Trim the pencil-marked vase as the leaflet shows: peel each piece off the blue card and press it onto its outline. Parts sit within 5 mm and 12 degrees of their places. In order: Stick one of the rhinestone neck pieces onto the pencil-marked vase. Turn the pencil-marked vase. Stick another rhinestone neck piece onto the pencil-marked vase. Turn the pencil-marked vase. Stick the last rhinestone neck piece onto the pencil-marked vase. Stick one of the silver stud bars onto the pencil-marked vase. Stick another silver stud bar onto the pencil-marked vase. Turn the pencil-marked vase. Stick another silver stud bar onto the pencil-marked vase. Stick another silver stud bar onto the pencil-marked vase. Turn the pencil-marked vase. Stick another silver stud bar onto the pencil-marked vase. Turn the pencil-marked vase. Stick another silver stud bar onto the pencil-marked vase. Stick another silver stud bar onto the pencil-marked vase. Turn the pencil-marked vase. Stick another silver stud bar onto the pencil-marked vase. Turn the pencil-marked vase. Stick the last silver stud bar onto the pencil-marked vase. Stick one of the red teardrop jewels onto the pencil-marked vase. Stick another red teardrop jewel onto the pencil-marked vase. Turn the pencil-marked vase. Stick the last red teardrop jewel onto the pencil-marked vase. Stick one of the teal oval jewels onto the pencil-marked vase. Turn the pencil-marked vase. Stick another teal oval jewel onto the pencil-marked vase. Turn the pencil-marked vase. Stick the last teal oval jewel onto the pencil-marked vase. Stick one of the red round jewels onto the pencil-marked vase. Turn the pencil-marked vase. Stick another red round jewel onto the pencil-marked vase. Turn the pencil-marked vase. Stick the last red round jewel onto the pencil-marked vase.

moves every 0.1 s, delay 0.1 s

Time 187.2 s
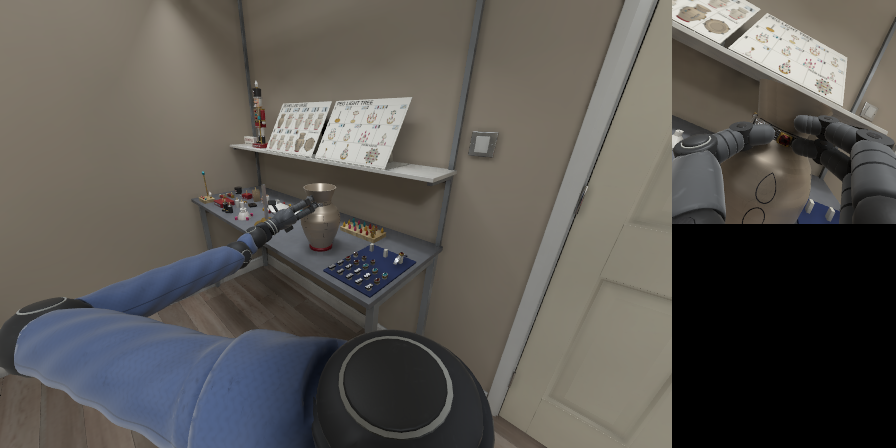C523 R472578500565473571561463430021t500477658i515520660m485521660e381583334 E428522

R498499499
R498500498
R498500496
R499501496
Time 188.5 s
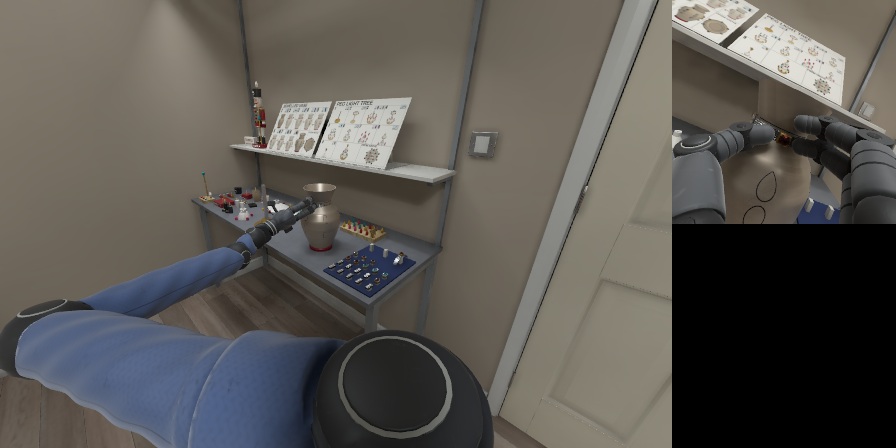C523 R471578500566472570560463429021t500477658i515520660m485521660e381584334 E428522

R502497500500499500500e501497504
R504497497499495501500e499493500
R502496498500499501500e500499501
R499498501501504499500e504509507
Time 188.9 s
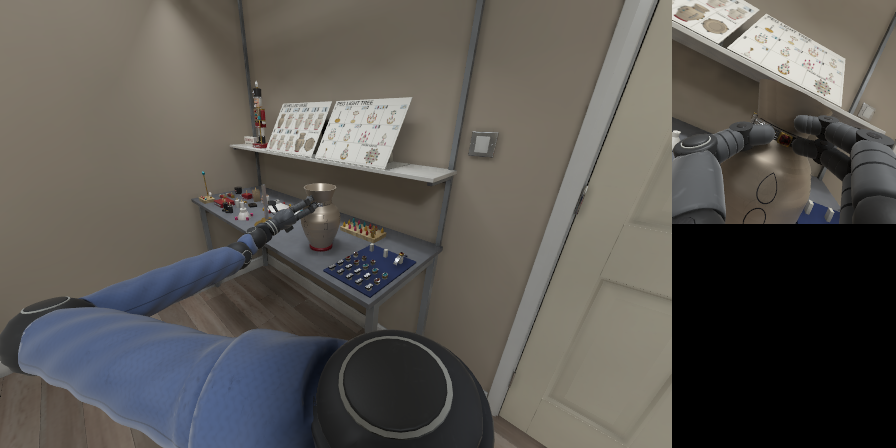C523 R472578500566472569559463428021t500477658i515520660m485521660e381583334 E428522

R500498501500501500500
R503498498499496501500
R503497496
R500498498501501500500
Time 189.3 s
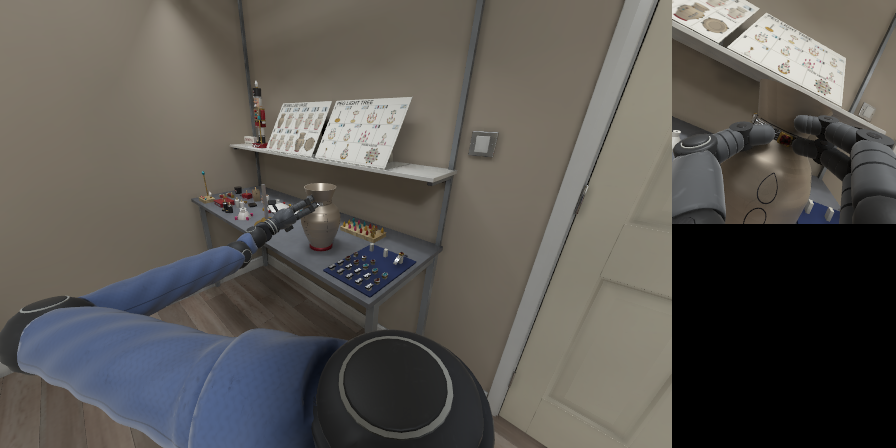C523 R472577500566472570560463429021t500477658i515520660m485521660e381583334 E428522

R498499499
R499500498
R499500497
R499501496
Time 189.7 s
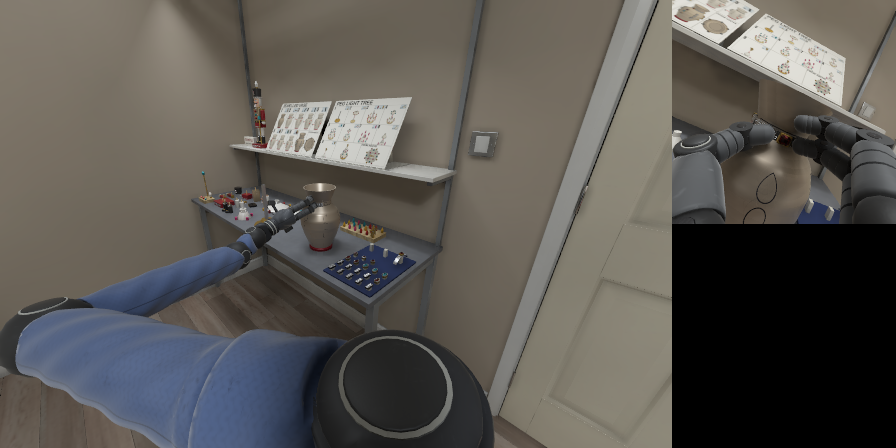C523 R472578500566472569559463428021t500477658i515520660m485521660e381583334 E428522

R499500497
hold
hold
hold
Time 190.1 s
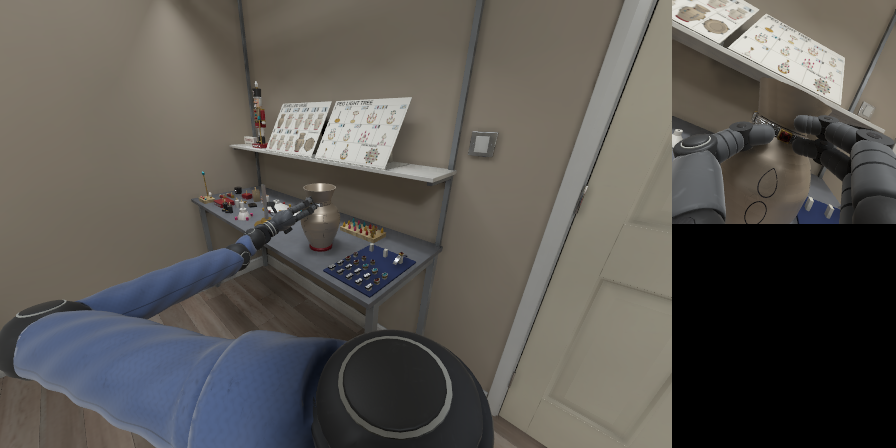C523 R471578499566472569559463428021t500477658i515520660m485521660e381584333 E428522

R501498499
R502497500
R502496501
R503495501
R502496502500502500500
R501497502500503499500
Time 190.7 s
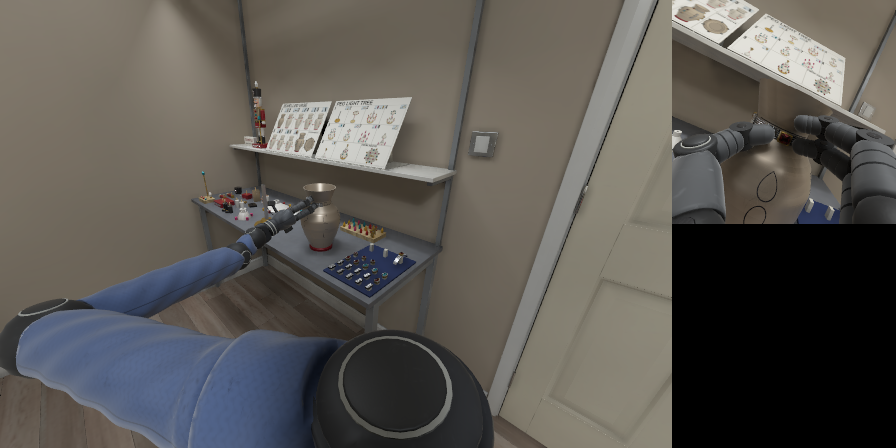C523 R472578500566472569559463428021t500477658i515520660m485521660e381584334 E428522

R502498500500499500500
R504498497499495501500
R502497498500498501500
R499497500501503499500
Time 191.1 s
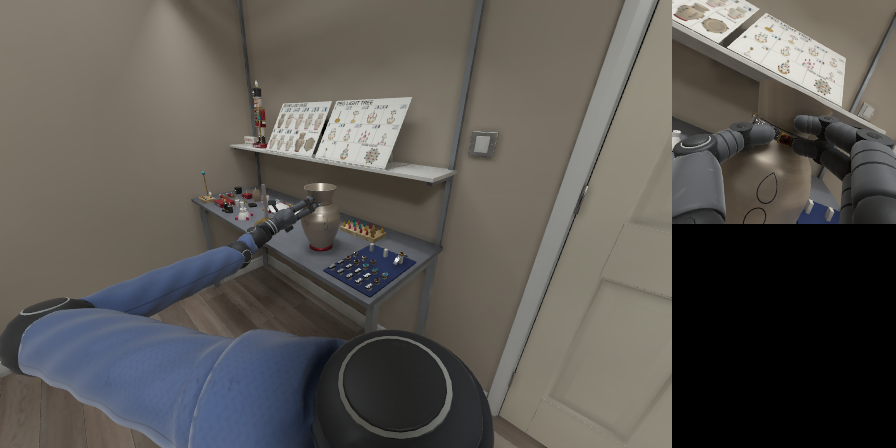C523 R472578500566472569559463428021t500477658i515520660m485521660e381583334 E428522

R500498501500501500500
R503499498499497501500e499495500
hold
R501498498501501500500
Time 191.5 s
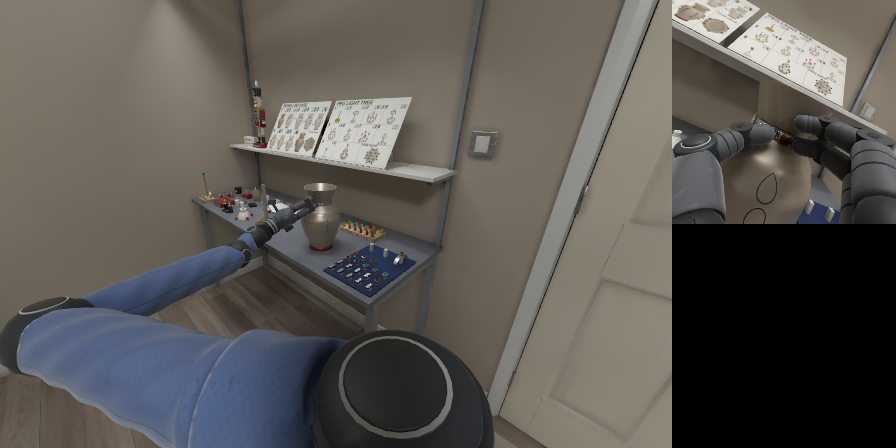C523 R472577500566473570560463429021t500477658i515520660m485521660e381582334 E428522

R499498499
R498499498
R498500497t500500501
R499501496
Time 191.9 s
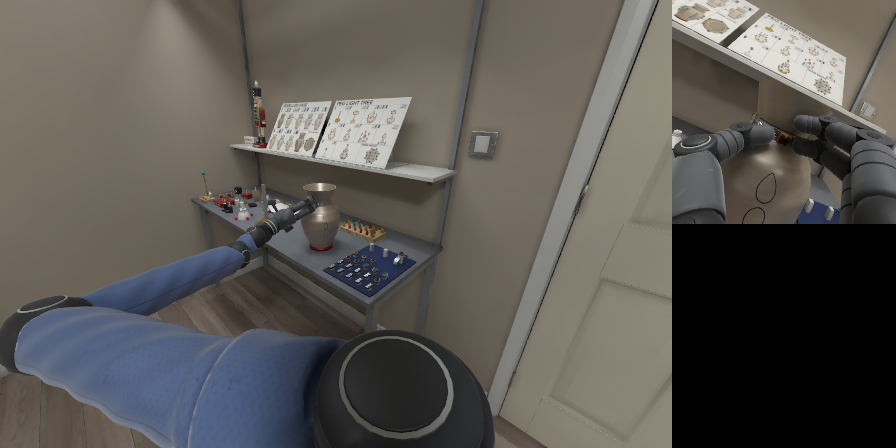C523 R472578500566472570560463429021t500477658i515520660m485521660e381582334 E428522

hold
R500499498
R500498499
hold
R500498498t500499500i500502501m500501500
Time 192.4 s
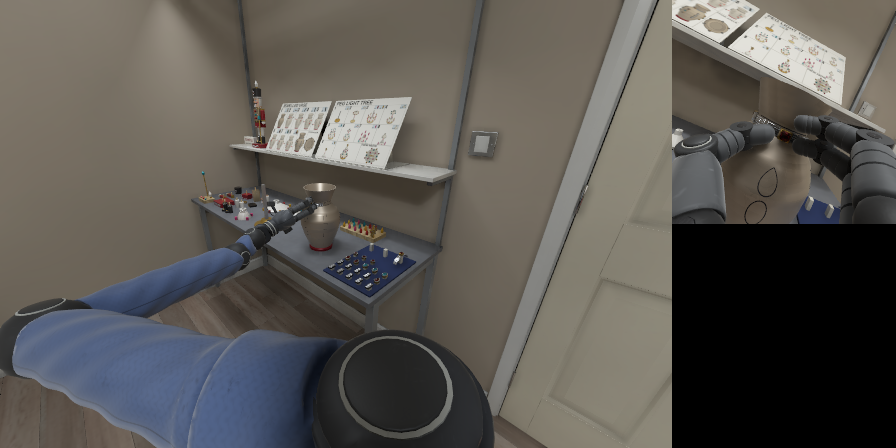C523 R471578499566472570560463429021t500477659i515520660m485521660e381583333 E428522

R497498495
R494498491i500502500
R489498486
R486498483
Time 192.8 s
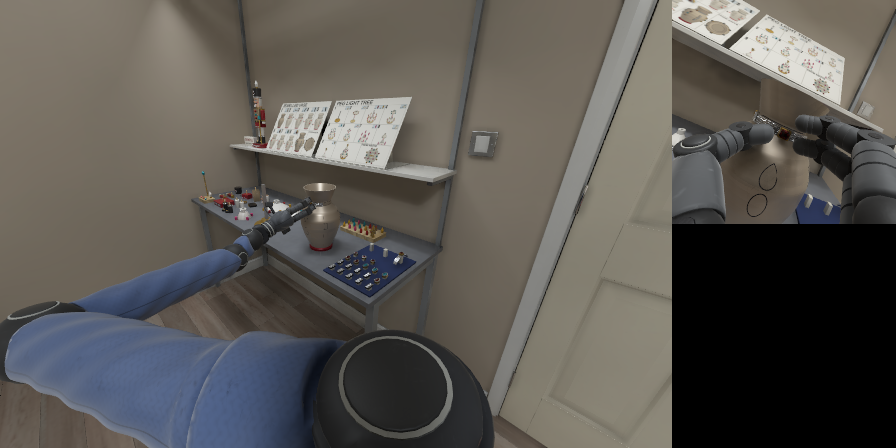C523 R469578497566472570560463429023t500476659i515522660m485522660e380583331 E428522

R489498488
R497498494
R502498499
hold
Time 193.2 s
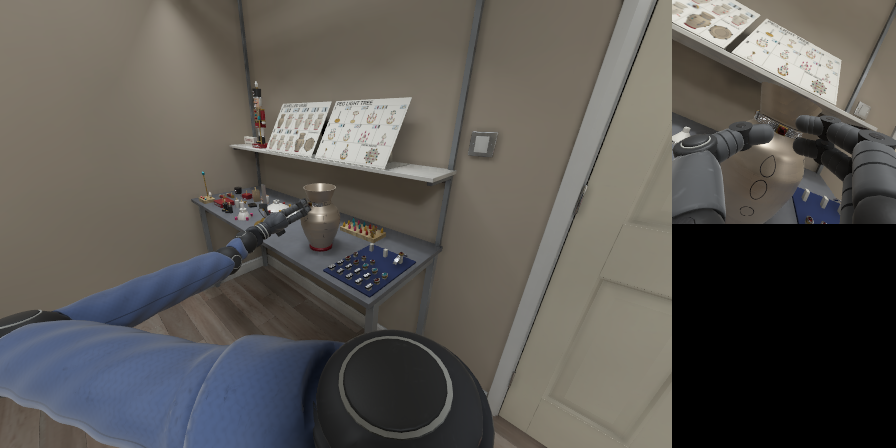C523 R466578493566472570560463429023t500476659i515523660m485522660e378583326 E428522

R501496498499500500500t500496500i500503500m500504500
R502489494496496502500t500488500i500512500m500512500e496480495
R504480490493492505500t500485506i500520512m500520512e492464487
R506469489488488509500t500480516i500520516m500520516e490454480
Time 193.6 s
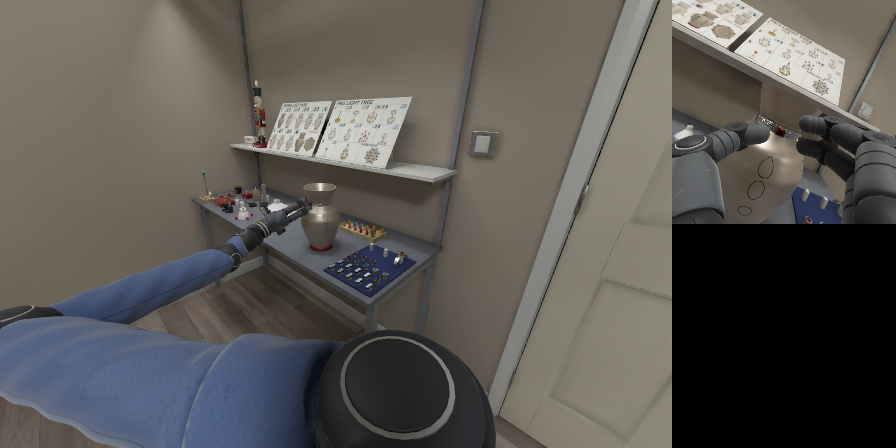C523 R466577492564476573563461432038t500469659i515530661m485529661e378580325 E428522

R507465493483485510500t500473516i500525514m500526514
R506466499481485510500t500471510i500525507m500525507e498438494
R505470506481486509500t500471503i500523502m500523502
R503475511481487508500t500476500i500519501m500519501
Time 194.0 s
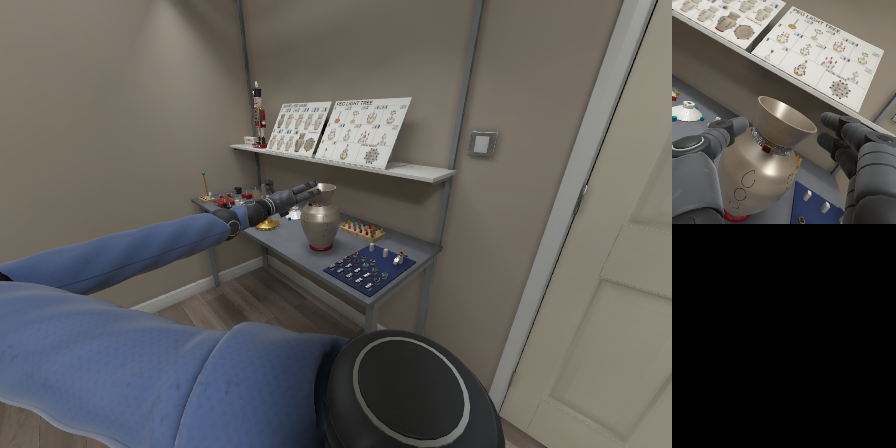C522 R468565492550502587579458456103t500436678i515561678m485561678e375557319 E428522

R503475515481488507500t500488499i500516500m500517500
R503478517479489507500t500493500i500512500e528412527
R504479520478489507500t500497500e537411533
R504480521477489506500e545415538
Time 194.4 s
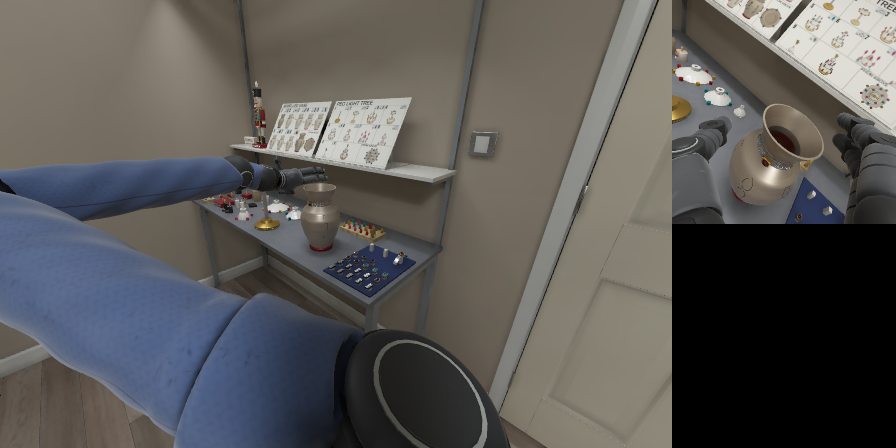C523 R469557499534530589588457481140t500418677i515581678m485581678e382525326 E428522

R505483523475490506500e553422543
R505485523473491506500e561429549
R507489522471493506500e567439553
R509491519470494506500e573448557
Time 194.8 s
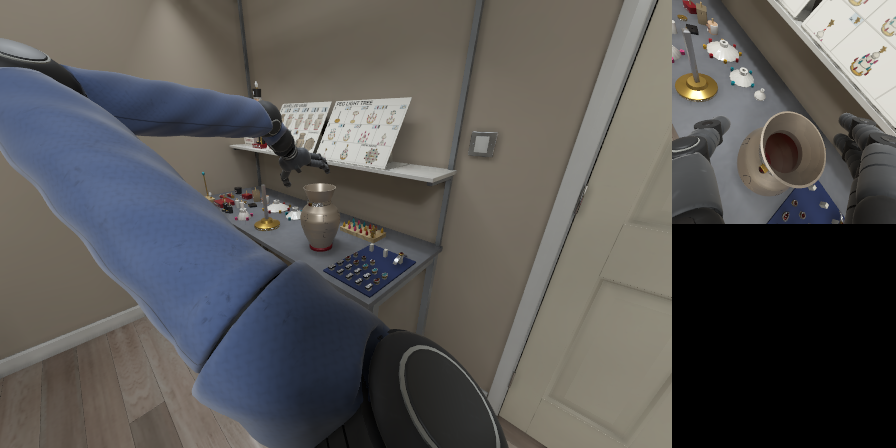C523 R470553508519562576592462508143t500416677i515582678m485581678e401494341 E428522

R511494515470496506500e578458559
R513496510471497506500e582467559
R513499505472499506500e585476558
R514501501473500506500e589484557
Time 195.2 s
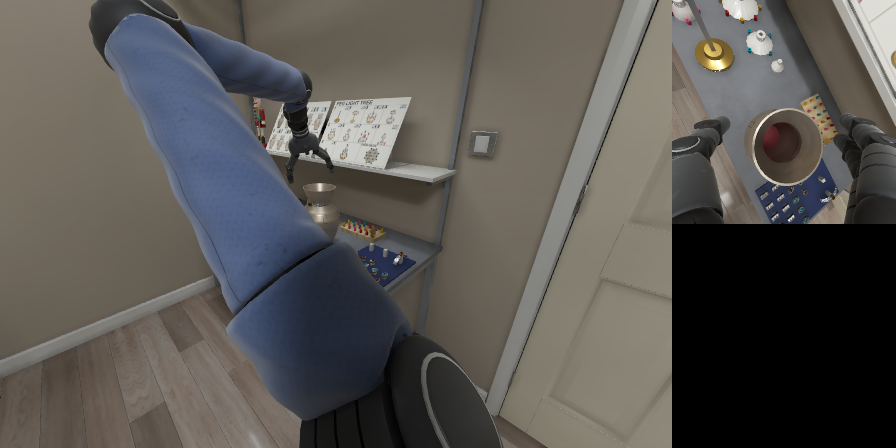C523 R473552513510589545594476525143t500416677i515582678m485581678e430475362 E428522

R515503497475502506500e590491554
R516505494477503506500e593498551
R514504492480503505500
R512503492483503504500
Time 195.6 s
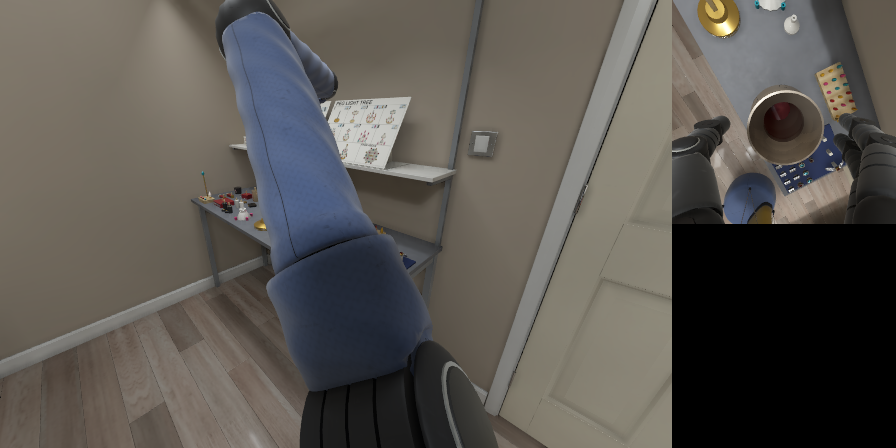C523 R478554511504599517595491529143t500416677i515582678m485581678e464469381 E428522

R508502493489503503500
hold
hold
hold
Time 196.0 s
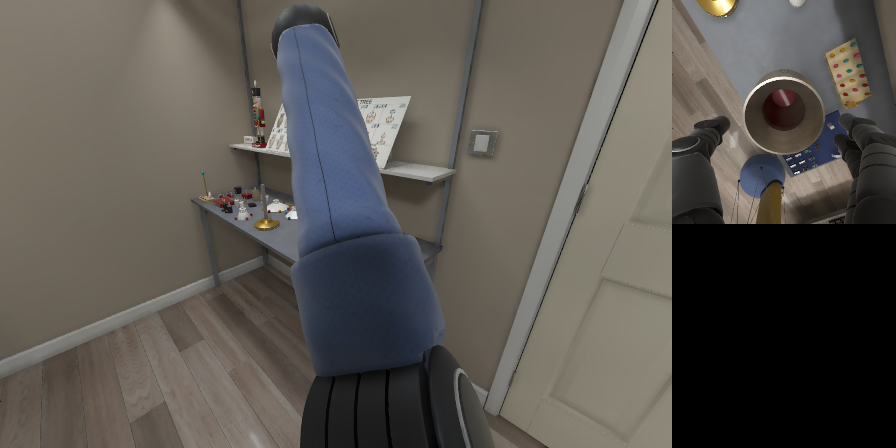C523 R481556509500600500596500526143t500416677i515582678m485581678e484470389 E428522

hold
hold
hold
R501499498
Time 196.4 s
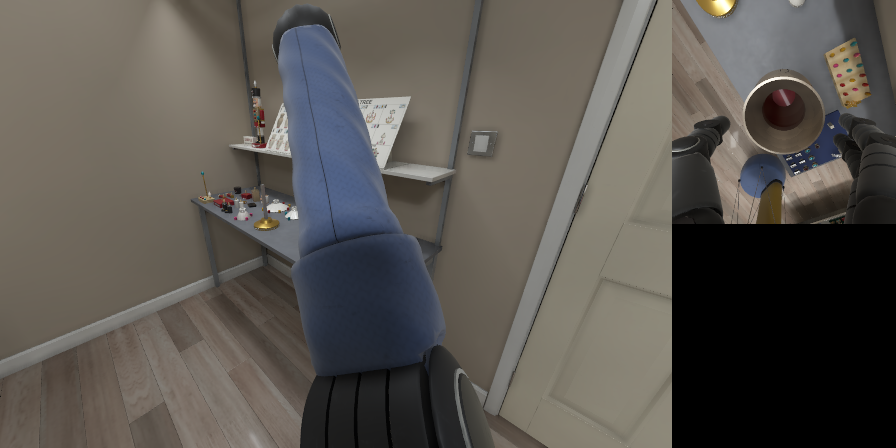C523 R481556509500600500597500526143t500416677i515582678m485581678e485470389 E428522

R501499498
hold
hold
R501513498
R501526498500499501500
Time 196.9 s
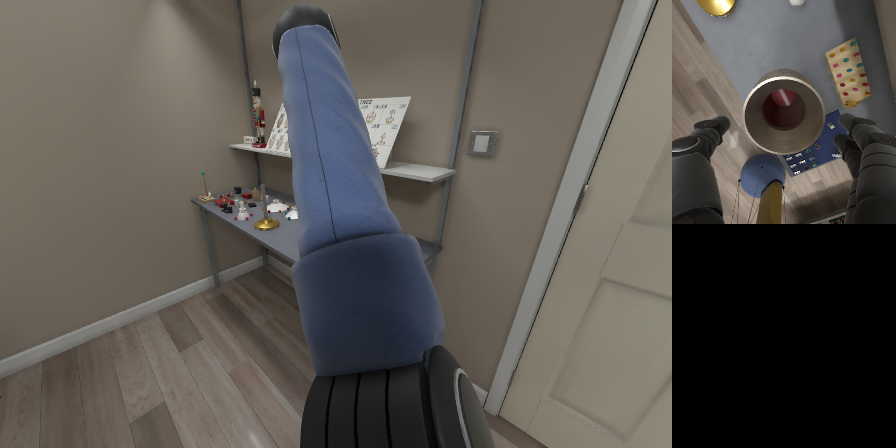C523 R481556509500600500597500526143t500416677i515582678m485581678e484470389 E428522

R500528498
R501519498
R501507498
hold
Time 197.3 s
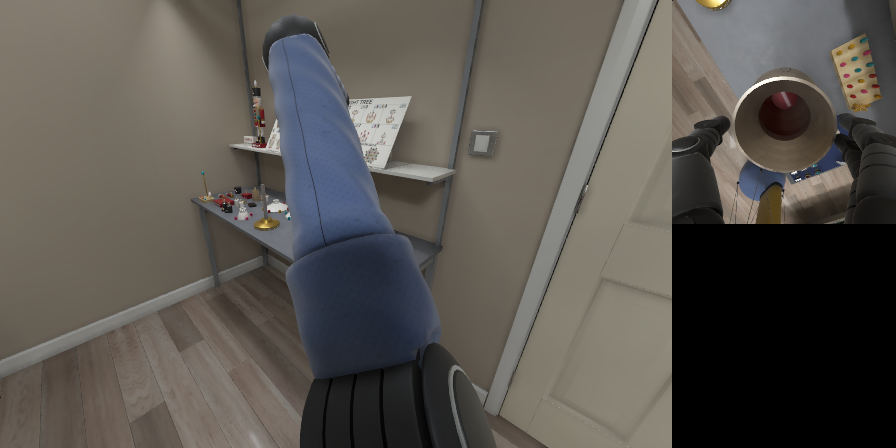C523 R481567509500600500596500527143t500416677i515582678m485581678e479473391 E428522

hold
hold
hold
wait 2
R500498498
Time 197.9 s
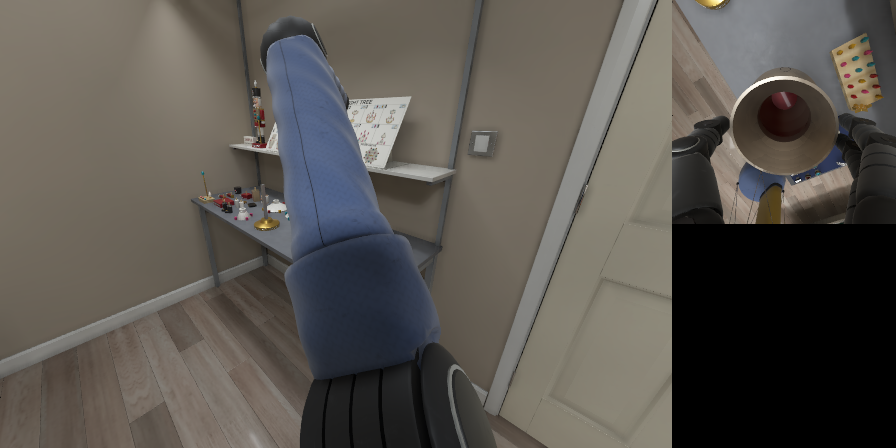C523 R481567509500600500596500527143t500416677i515582678m485581678e478474391 E428522

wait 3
Rt500509500i500492500m500492500
Rt500512500i500488500m500489500
Rt500510500i500488500m500489500
Rt500506500i500496500m500491500
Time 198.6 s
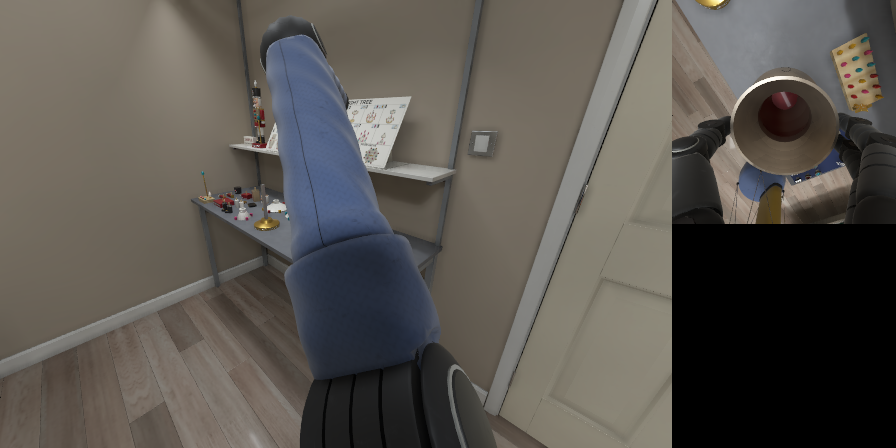C523 R481567509500600500596500527124t500426677i515573678m485572678e478474391 E428522

Rt500494500m500501500
Rt500500501i500496501m500498501
Rt500508502i500491501m500493501
Rt500514502i500487501m500488501
R501497498500500499500
R501496498t500516501i500485501m500486501
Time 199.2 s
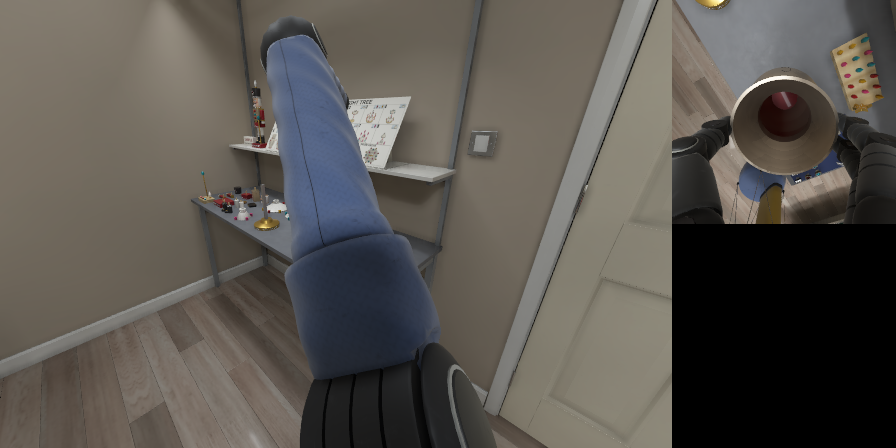C523 R481567509499600500596501527121t500425678i515569678m485569679e478474391 E428522

R501495499
R501494499i500486501
R500492497
R499491495
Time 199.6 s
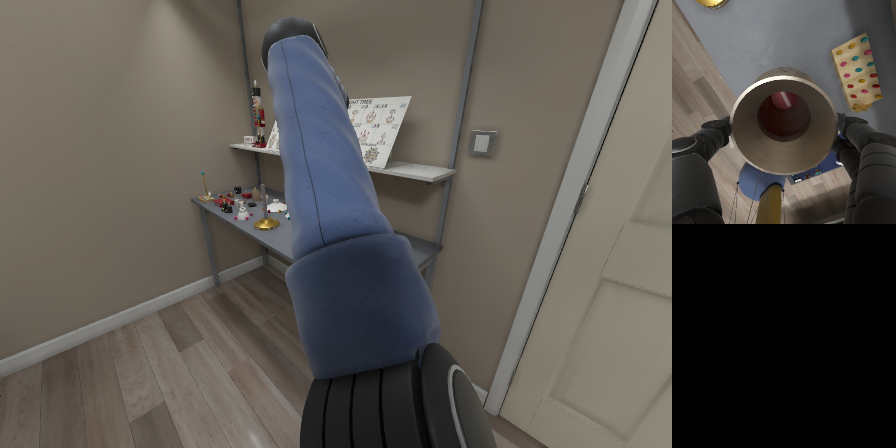C523 R481567509500600500596500527120t500425677i515568678m485568679e479474391 E428522

R497491494500503500500
R497493495500508500500
R499492496500515500500
R500493497500523500500
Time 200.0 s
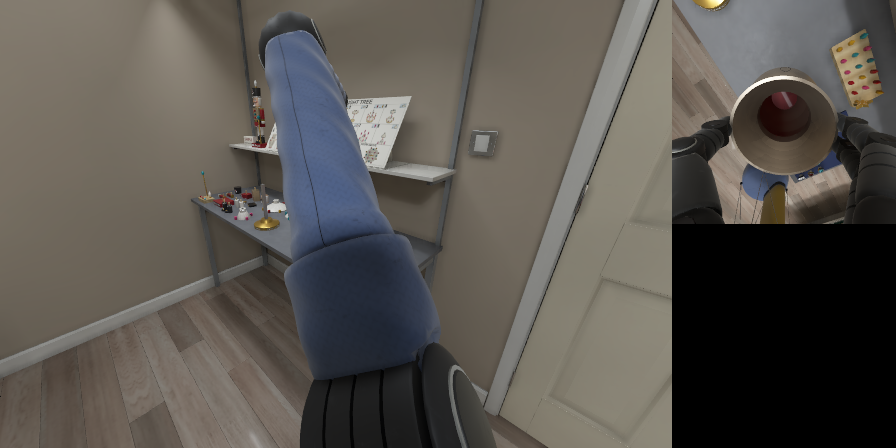C523 R480566507500600500598500522120t500425677i515568678m485568679e478472389 E428522

R500494498500530500500
R500495498501536500500
R501495498501540500500
R501494498501542500500
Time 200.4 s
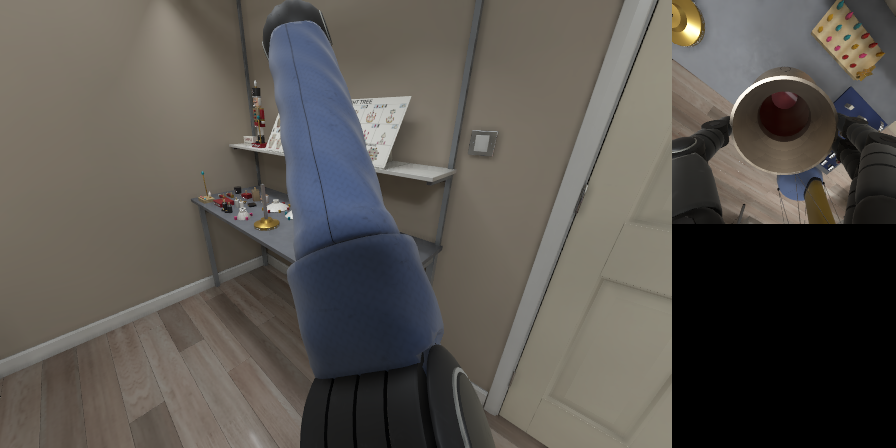C523 R480565507500600499598500481120t500425677i515568678m485568679e481468387 E428522

R501495498500542500500
R500495498500541500500
R500495499501541499500
R500494499501541499500
